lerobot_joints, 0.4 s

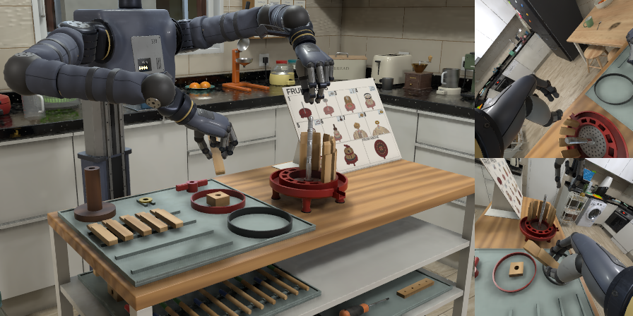R joints 74 59 -80 86 121 -51 -29, 573 -235 174, -14 35 -93, 71 69 15, 17, tips 15 29 124, 24 61 125, 6 61 125, -10 41 57, -22 41 52. L joints 101 12 -99 63 88 -48 19, 704 -32 290, 12 -4 -99, -80 58 -12, 26, tips 15 -26 124, 24 -67 125, 6 -67 125, -10 -40 66, -21 -39 59. Torso joints 807. Base. Camera 1328 -1183 499, -57 78 -27, 81 59 0
{"right_j1.pos": 73.8, "right_j2.pos": 59.5, "right_j3.pos": -79.5, "right_j4.pos": 85.5, "right_j5.pos": 121.0, "right_j6.pos": -50.8, "right_j7.pos": -28.5, "right_grip.pos": 18, "right_thumb_x.pos": 15.5, "right_thumb_y.pos": 29.0, "right_thumb_z.pos": 124.2, "right_index_x.pos": 23.7, "right_index_y.pos": 61.2, "right_index_z.pos": 125.3, "right_middle_x.pos": 6.2, "right_middle_y.pos": 61.1, "right_middle_z.pos": 125.5, "right_ring_x.pos": -9.8, "right_ring_y.pos": 41.3, "right_ring_z.pos": 57.0, "right_little_x.pos": -21.8, "right_little_y.pos": 41.1, "right_little_z.pos": 51.7, "left_j1.pos": 101.5, "left_j2.pos": 12.0, "left_j3.pos": -98.8, "left_j4.pos": 62.7, "left_j5.pos": 88.0, "left_j6.pos": -47.8, "left_j7.pos": 19.0, "left_grip.pos": 27, "left_thumb_x.pos": 15.1, "left_thumb_y.pos": -26.1, "left_thumb_z.pos": 124.3, "left_index_x.pos": 23.6, "left_index_y.pos": -67.2, "left_index_z.pos": 125.0, "left_middle_x.pos": 6.0, "left_middle_y.pos": -67.0, "left_middle_z.pos": 124.7, "left_ring_x.pos": -10.1, "left_ring_y.pos": -40.3, "left_ring_z.pos": 65.7, "left_little_x.pos": -20.9, "left_little_y.pos": -38.9, "left_little_z.pos": 59.3, "t1.pos": 807.2, "forward.pos": 0.0, "left.pos": 0.0, "turn_left.pos": 0.0}

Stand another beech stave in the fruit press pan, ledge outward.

{"right_j1.pos": 76.0, "right_j2.pos": 49.1, "right_j3.pos": -78.5, "right_j4.pos": 71.1, "right_j5.pos": 131.0, "right_j6.pos": -50.5, "right_j7.pos": -8.6, "right_grip.pos": 2, "right_thumb_x.pos": 16.7, "right_thumb_y.pos": 43.2, "right_thumb_z.pos": 120.3, "right_index_x.pos": 22.6, "right_index_y.pos": 54.4, "right_index_z.pos": 123.3, "right_middle_x.pos": 6.1, "right_middle_y.pos": 53.5, "right_middle_z.pos": 122.4, "right_ring_x.pos": -9.9, "right_ring_y.pos": 41.5, "right_ring_z.pos": 56.7, "right_little_x.pos": -21.8, "right_little_y.pos": 42.0, "right_little_z.pos": 50.8, "left_j1.pos": 101.4, "left_j2.pos": 14.0, "left_j3.pos": -95.5, "left_j4.pos": 73.9, "left_j5.pos": 86.3, "left_j6.pos": -36.5, "left_j7.pos": 3.2, "left_grip.pos": 27, "left_thumb_x.pos": 15.1, "left_thumb_y.pos": -26.0, "left_thumb_z.pos": 124.3, "left_index_x.pos": 23.1, "left_index_y.pos": -66.6, "left_index_z.pos": 125.3, "left_middle_x.pos": 6.0, "left_middle_y.pos": -66.9, "left_middle_z.pos": 124.7, "left_ring_x.pos": -10.2, "left_ring_y.pos": -40.4, "left_ring_z.pos": 65.5, "left_little_x.pos": -20.5, "left_little_y.pos": -38.8, "left_little_z.pos": 59.4, "t1.pos": 808.7, "forward.pos": 0.0, "left.pos": 0.0, "turn_left.pos": 0.0}
